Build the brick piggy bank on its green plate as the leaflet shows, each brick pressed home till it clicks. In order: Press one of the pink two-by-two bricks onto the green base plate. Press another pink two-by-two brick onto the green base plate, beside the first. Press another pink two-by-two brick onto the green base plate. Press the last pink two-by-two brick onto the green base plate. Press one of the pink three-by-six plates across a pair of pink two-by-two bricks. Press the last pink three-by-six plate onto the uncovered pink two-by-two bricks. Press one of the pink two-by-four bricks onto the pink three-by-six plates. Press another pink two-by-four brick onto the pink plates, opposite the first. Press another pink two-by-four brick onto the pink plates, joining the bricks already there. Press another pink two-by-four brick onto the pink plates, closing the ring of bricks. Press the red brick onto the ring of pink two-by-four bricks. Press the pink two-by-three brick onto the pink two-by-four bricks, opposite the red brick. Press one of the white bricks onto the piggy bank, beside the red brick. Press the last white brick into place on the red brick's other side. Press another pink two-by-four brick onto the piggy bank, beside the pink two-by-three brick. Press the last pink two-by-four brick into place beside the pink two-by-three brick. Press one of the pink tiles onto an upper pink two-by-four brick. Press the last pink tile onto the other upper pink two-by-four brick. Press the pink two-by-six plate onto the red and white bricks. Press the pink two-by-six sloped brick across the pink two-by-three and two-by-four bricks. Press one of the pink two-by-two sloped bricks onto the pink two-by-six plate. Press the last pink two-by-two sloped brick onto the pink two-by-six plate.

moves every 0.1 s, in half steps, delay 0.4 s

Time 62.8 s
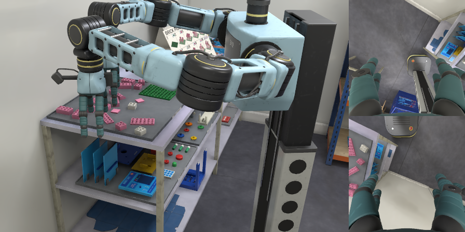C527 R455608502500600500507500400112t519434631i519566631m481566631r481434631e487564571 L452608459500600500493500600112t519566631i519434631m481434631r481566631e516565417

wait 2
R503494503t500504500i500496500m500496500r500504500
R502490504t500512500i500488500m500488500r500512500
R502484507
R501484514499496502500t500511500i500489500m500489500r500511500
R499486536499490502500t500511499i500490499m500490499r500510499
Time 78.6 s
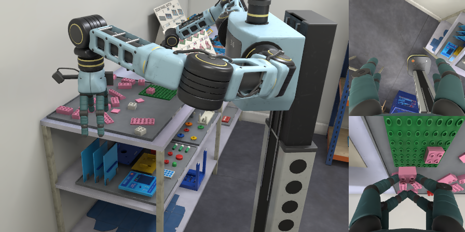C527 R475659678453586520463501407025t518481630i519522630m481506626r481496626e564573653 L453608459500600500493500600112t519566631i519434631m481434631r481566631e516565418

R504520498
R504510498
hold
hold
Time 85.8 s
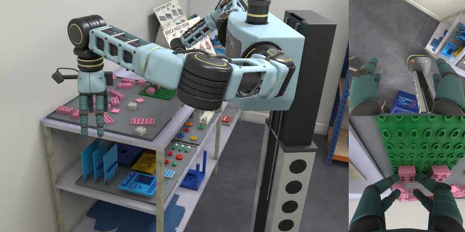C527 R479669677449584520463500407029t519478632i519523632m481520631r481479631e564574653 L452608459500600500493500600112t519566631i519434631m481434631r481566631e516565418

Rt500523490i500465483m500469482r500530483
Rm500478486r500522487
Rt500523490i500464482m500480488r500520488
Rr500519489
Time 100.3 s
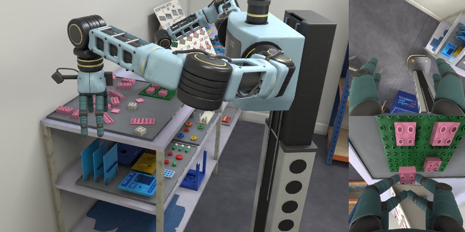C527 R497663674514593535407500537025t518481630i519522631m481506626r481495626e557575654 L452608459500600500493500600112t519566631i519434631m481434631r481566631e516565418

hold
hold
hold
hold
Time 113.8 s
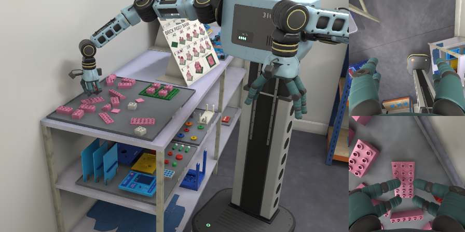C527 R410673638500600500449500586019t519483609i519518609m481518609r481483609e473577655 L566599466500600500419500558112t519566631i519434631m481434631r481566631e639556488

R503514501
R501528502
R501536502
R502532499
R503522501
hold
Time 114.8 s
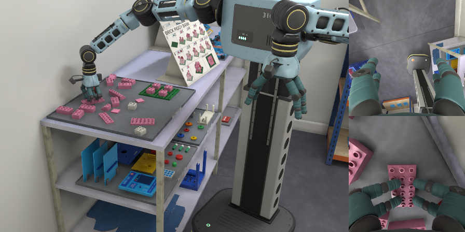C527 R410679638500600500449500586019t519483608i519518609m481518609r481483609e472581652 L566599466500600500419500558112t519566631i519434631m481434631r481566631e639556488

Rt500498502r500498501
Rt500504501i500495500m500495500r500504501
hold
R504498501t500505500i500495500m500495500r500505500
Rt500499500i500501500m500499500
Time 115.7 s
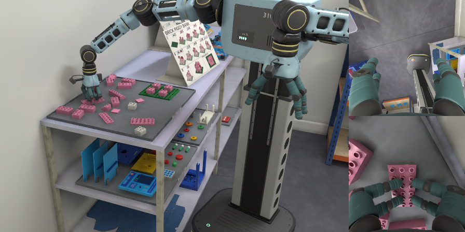C527 R410679638500600500450500586014t519485610i519516610m481515610r481485610e472581652 L566599466500600500419500558112t519566631i519434631m481434631r481566631e639556488

R504496501500498500500
R515480505500496500500
R530462513500492500500t500506496i500491494
R558440526500484500500
R588432539500478500500i500489493m500489493r500510493e557428595
R615444550500470500500t500507495i500488492m500488492r500511492e575426599
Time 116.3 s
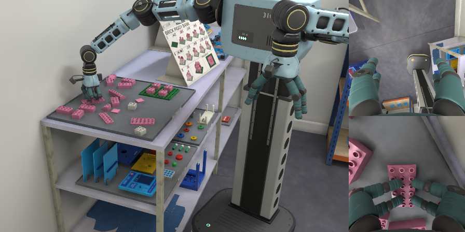C527 R410679638500600500450500586014t519485609i519515609m481515610r481486610e472580652 L566599466500600500419500558112t519566631i519434631m481434631r481566631e639556488

R635468558499464498500t500508494i500487491m500487491r500512491e582432588
R645488563499462496500e583436573
R648496564499460496500e583440560
R648498564499460496500e583440549
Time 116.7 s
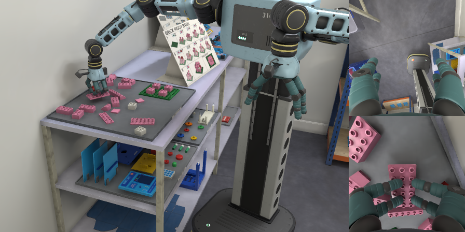C527 R418671642499600501443499582014t519485609i519516609m481515610r481486610e478571663 L566599466500600500419500558112t519566631i519434631m481434631r481566631e639556488

R648498564499460498500e584442540
R645498563499462498500e581446531
R640498561499464498500
R619500549499470498500
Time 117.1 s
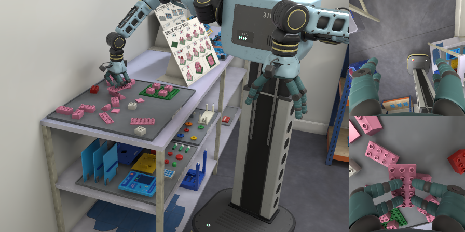C527 R441667652499600501426499568014t519485609i519516609m481515610r481486609e492560677 L566599466500600500419500558112t519566631i519434631m481434631r481566631e639556488

R594502539499476498500
R560504526499484498500
R533508516
R515510507499496498500
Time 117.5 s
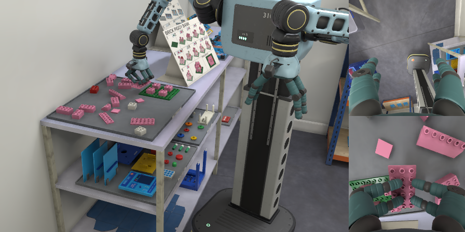C527 R465667663499600501413499549014t519485609i519516609m481514609r481487609e506550683 L566599466500600500419500558112t519566631i519434631m481434631r481566631e638556487

R505510502
R503508501i500487490r500511493
R503506501
hold
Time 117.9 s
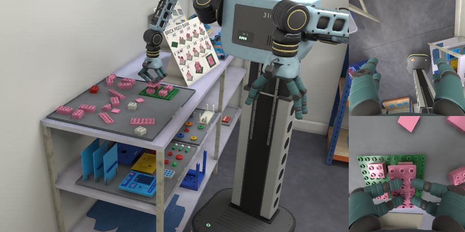C527 R478668668499600500408499539014t519485609i519516610m481514609r481487609e511546683 L566599466500600500419500558112t519566631i519434631m481434631r481566631e638556487

hold
hold
hold
hold
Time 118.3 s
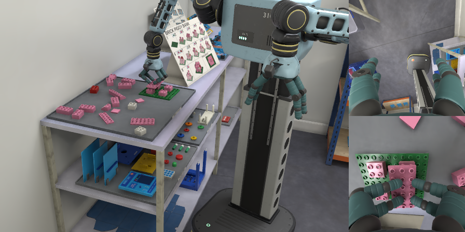C527 R478669669500600500408500538014t519485609i519516609m481514609r481487609e511547683 L566599466500600500419500558112t519566631i519434631m481434631r481566631e638556487

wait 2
R501500497497500503500
R499502496496500506500
R499502498496500508500
R502502499
R503504501
R503506501
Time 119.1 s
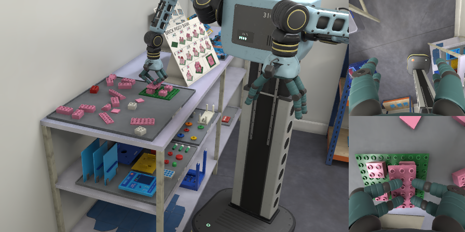C527 R478670668499600499408499538014t519485609i519516609m481514609r481487609e510547683 L566599466500600500419500558112t519566631i519434631m481434631r481566631e638556487

R503508501
R503508501
R503512501
R501518502i500486489r500510494
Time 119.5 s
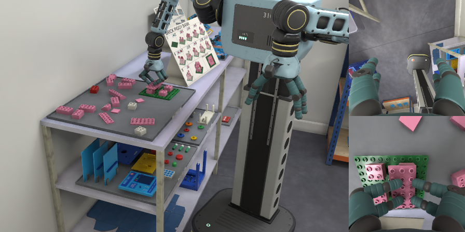C527 R478671668496600498408497538014t519485609i519516609m481514609r481487609e511547684 L566599466500600500419500558112t519566631i519434631m481434631r481566631e638556487

R503526501498500501500e488522502
R501532502i500487491r500511492e486528503
R501532502
hold
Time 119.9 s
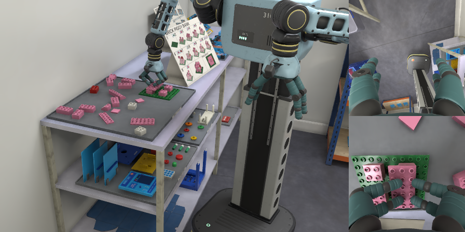C527 R478672668496600498408497538014t519485609i519516609m481514609r481487609e510548684 L566599466500600500419500558112t519566631i519434631m481434631r481566631e638556487

hold
hold
R501512502t500505498i500490495m500490495r500508496
R503500501500500500500t500502500i500496499m500497499r500503499
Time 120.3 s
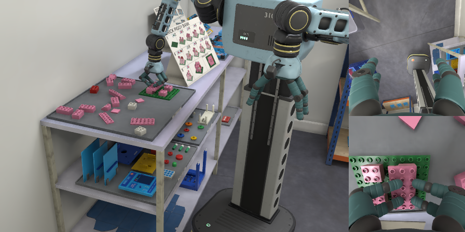C527 R478673668495600498408496538014t519486607i519516608m481515608r481487607e509550684 L567599465500600500419499558112t519566631i519434631m481434631r481566631e638556487

R503494501t500499500i500501500m500501500r500499500
R503486501
R503474501i500501500m500501500
R503464497500498500500t500499500i500499500m500501500r500499500e510470492
R502464487500490500500i500500501r500497500e497466486
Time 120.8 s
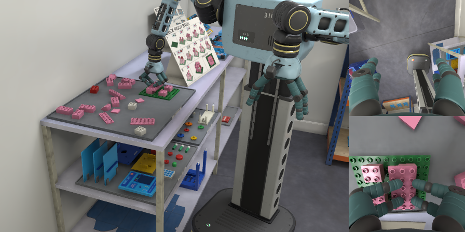C527 R478673668495600498408497538015t519486607i519516608m481515608r481487607e510549684 L566599466500600500419500558112t519566631i519434631m481434631r481566631e638556487

R498470469500476500500t500498501m500501501r500497501e488470483
R496480434500452500500t500498502i500501501m500501501e476486485
R493488401501426497500e463502485
R489492368501402497500r500499501e445520483
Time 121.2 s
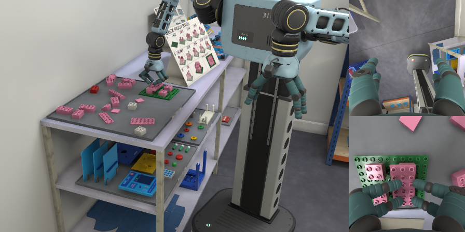C527 R478670668495600498408496538016t519485607i519517608m481516608r481486607e512546684 L566599466500600500419500558112t519566631i519434631m481434631r481566631e638556487

R488496347502386499500m500501500r500499501
R486498335502378499500
R487500331502376499500
R487500331502376499500
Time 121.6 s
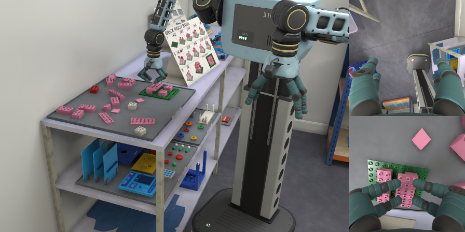C527 R477665658496600497401497515018t519483609i519517609m481517609r481483608e508543681 L566599466500600500419500558112t519566631i519434631m481434631r481566631e638556487

R488500333503376501500
R488508339501380502500
R489516349501390502500
R491528378501410502500
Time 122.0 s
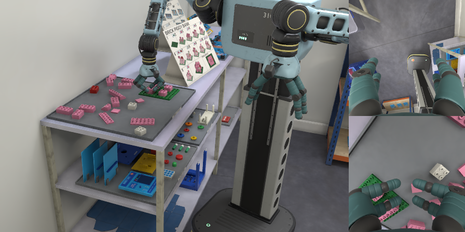C527 R475665631500600498415499447019t519483609i519517609m481518609r481483609e494550676 L566599466500600500419500558112t519566631i519434631m481434631r481566631e638556487

R494534411501434502500
R497530450499462503500
R501524478499482503500
R501512496
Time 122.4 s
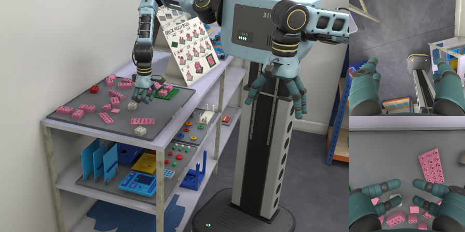C527 R472667603501600500471500404019t519483609i519517609m481518609r481483609e479566665 L566599466500600500419500558112t519566631i519434631m481434631r481566631e639556488

hold
hold
hold
hold
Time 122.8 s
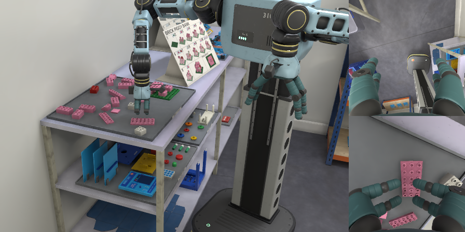C527 R471672591500600500501500400019t519483609i519517609m481518609r481483609e474577657 L566599466500600500419500558112t519566631i519434631m481434631r481566631e639556488

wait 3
R503514501
R504528499500502500500
R504538499
R502536499
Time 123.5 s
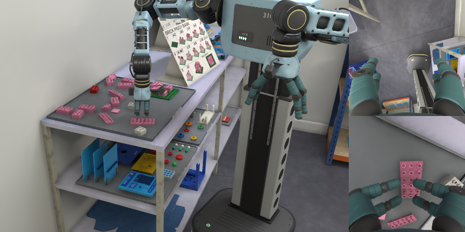C527 R471673591500600500502500400019t519483609i519517609m481518609r481483609e474577656 L566599466500600500419500558112t519566631i519434631m481434631r481566631e639556488

R501522502498500501500
R503510501
hold
Ri500501501
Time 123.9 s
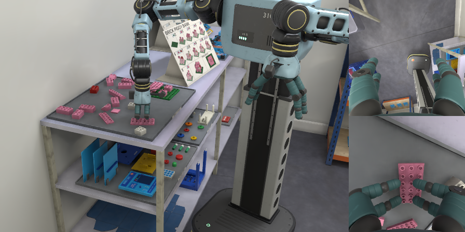C527 R471677591500600500501500400019t519483609i519517609m481518609r481483609e473579655 L566599466500600500419500558112t519566631i519434631m481434631r481566631e639556488

Rm500501501
Rt500505500i500496501m500496501r500505500
R500500500502500499500
R498498501t500505500i500496501m500496501r500505500
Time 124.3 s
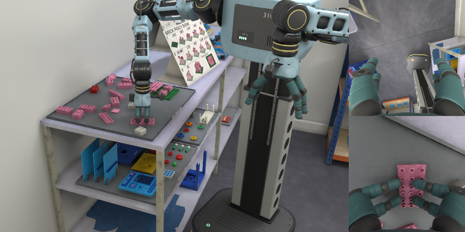C527 R471679591500600499501499400018t519483609i519517608m481517608r481483609e473580654 L566599466500600500419500558112t519566631i519434631m481434631r481566631e639556488

Rt500501500i500500501m500499500r500501500
Rt500504497i500495497m500495497r500505497
Rt500506495i500491493m500491493r500509493
Rt500509493i500487490m500487490r500513490
hold
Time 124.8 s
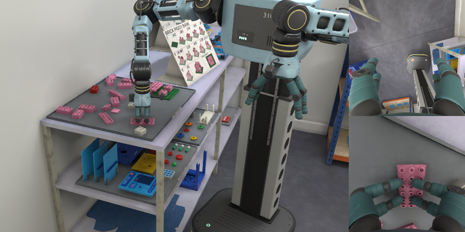C527 R471679591500600500501500400014t519485610i519515610m481515610r481485610e473580654 L566599466500600500419500558112t519566631i519434631m481434631r481566631e639556488

R503498503t500508494i500489492m500489492r500511491
R507482514500510500500t500506496i500491494m500491494r500509494
R511462530500522500500
R519438561500546500500
R529430589502570499500t500506495i500490493m500490493r500510493
R538442620502594499500t500507495i500489492m500489492r500511492e560402579
